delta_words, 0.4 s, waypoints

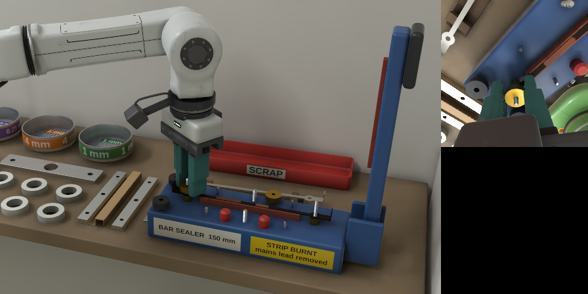R -32 538 877, 0 100 0, 61 0 -79, 24. Camera 618, 1 48 88, 100 -3 0

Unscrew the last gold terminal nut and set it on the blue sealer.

R right 1 near 4 cw 37 open 15
